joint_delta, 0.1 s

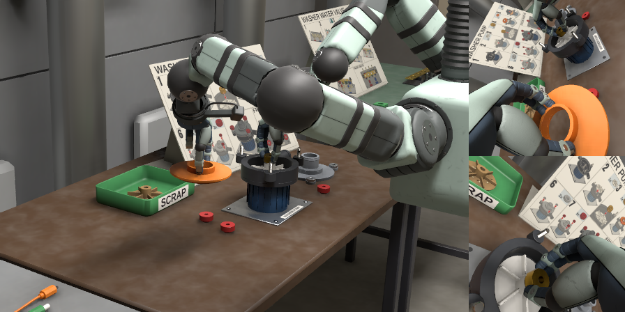R joints 143 -13 60 111 66 -13 51, 429 10 121, 1 0 -100, 89 -46 1, 20, tips 15 23 105, 20 55 105, 6 56 106, -9 35 47. L joints 158 66 36 113 51 -36 -96, 427 276 176, -1 0 -100, -47 88 0, 45, tips 12 -9 105, 20 -67 106, 5 -68 105, -9 -36 47. Torso joints 658. Base. Camera -331 1405 643, 49 -81 -32, -85 -53 3

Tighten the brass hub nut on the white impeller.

R508539496547459558429501t500499500i500501500m500501500r500500500 L500500501502500501502485t501484498i499508499m500508498r500500500 B500500500
